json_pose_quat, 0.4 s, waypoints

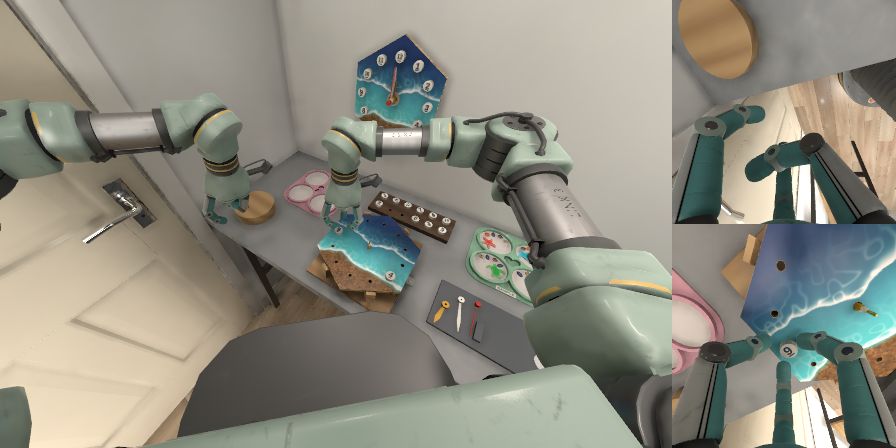R 508 -90 90, 0 0 -100, -95 30 0, 32, tips 0 -24 146, 21 12 147, -21 12 147. L 519 177 151, 10 16 -98, -49 -85 -19, 46, tips 0 -29 102, 28 -16 147, -28 -16 147. Base. Camera 104 -11 559, 64 -10 -76, -15 -99 0
{"right": {"position": [0.508, -0.090, 0.090], "rotation": [0.001, -0.590, 0.807, 0.000], "gripper": 0.032, "thumb": [0.000, -0.024, 0.146], "index": [0.021, 0.012, 0.147], "middle": [-0.021, 0.012, 0.147]}, "left": {"position": [0.519, 0.177, 0.151], "rotation": [0.093, -0.961, 0.259, -0.027], "gripper": 0.046, "thumb": [0.000, -0.029, 0.102], "index": [0.028, -0.016, 0.147], "middle": [-0.028, -0.016, 0.147]}, "base": [0.000, 0.000, 0.000]}

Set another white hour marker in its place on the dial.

{"right": {"position": [0.617, -0.225, 0.078], "rotation": [0.002, -0.651, 0.759, 0.000], "gripper": 0.033, "index": [0.022, 0.012, 0.147]}, "left": {"position": [0.520, 0.177, 0.151], "thumb": [0.000, -0.028, 0.102], "index": [0.027, -0.016, 0.147], "middle": [-0.028, -0.017, 0.147]}}
